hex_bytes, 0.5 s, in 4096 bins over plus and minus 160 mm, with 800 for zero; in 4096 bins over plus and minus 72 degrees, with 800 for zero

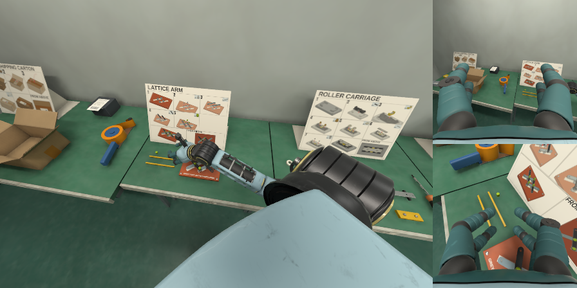R -179 530 382, -67 59 45, 56 1 83, 29, tips 19 -23 131, 19 23 131, -19 23 131, -19 -23 131. L -495 87 -54, -9 7 99, 100 1 9, 112, tips 19 66 131, 19 -66 131, -19 -66 131, -19 66 131. Base. Head -38 51. Camera 627, 0 78 63, 100 0 0

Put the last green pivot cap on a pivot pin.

A27715BC664382592BBCC8008008008008008008008008008008008007FE7FB7F8800800800000800800800800800800800800800800800800800800800800800
